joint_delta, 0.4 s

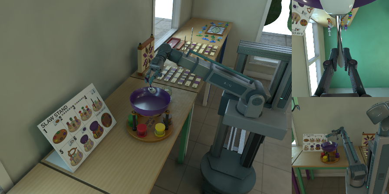R joints 77 111 68 68 64 -86 115, 384 -544 350, 92 -1 -38, 1 100 0, 12. Torso joints 530. Base. Camera 1331 -120 971, -74 -35 -58, -43 91 0

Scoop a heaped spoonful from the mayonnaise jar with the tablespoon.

R583410479479736514377488 B500500500
